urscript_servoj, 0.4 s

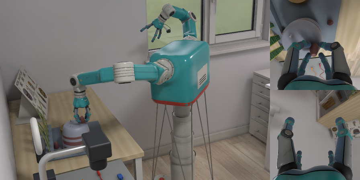R joints 97 91 -35 139 105 -98 30, 329 -278 434, 64 1 -76, 53 72 46, 126, tips 0 -73 123, 72 0 123, 0 72 123, -72 0 123. L joints 24 109 -35 106 104 -74 96, 342 553 162, 0 1 -100, -11 -99 -1, 34, tips 0 24 123, 23 0 123, 0 -23 123, -24 0 123. Torso joints 437. Base. Camera -674 1853 920, 44 -82 -35, -89 -46 -5
servoj([1.6927, 1.5928, -0.6128, 2.4289, 1.8377, -1.7102, 0.5154]) # right
rq_move(0) # right
set_thumb([0.000, -0.073, 0.123]) # right
set_index([0.072, 0.000, 0.123]) # right
set_middle([0.000, 0.072, 0.123]) # right
set_ring([-0.072, 0.000, 0.123]) # right
servoj([0.4269, 1.8950, -0.6151, 1.8506, 1.8195, -1.2866, 1.6671]) # left
rq_move(187) # left
set_thumb([0.000, 0.024, 0.123]) # left
set_index([0.023, 0.000, 0.123]) # left
set_middle([0.000, -0.023, 0.123]) # left
set_ring([-0.024, 0.000, 0.123]) # left
set_torso([0.437])
set_base([0.000, 0.000, 0.0000])

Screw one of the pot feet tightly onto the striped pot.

servoj([0.4242, 1.8978, -0.6139, 1.8530, 1.8207, -1.2830, 2.5434]) # left
